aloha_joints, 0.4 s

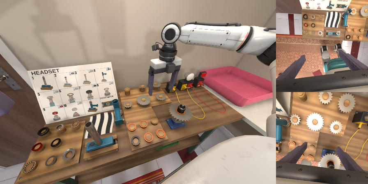R joints 125 60 -115 104 108 -92 48, 432 -325 166, -1 -1 -100, -13 -99 1, 112. L joints 153 36 -104 101 -36 105 -114, 304 154 385, 0 0 -100, 0 -100 0, 128. Torso joints 307. Base. Camera 146 -39 474, 68 -35 -64, -46 -89 0
[2.663, 0.632, -1.810, 1.756, -0.635, 1.834, -1.996, 1.00, 2.182, 1.050, -2.013, 1.811, 1.880, -1.614, 0.834, 0.88, 0.307, 0.000, 0.000, 0.000]

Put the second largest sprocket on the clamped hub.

[2.663, 0.632, -1.810, 1.756, -0.634, 1.833, -1.995, 1.00, 2.024, 0.801, -2.010, 1.502, 1.886, -1.494, 0.720, 0.88, 0.307, 0.000, 0.000, 0.000]
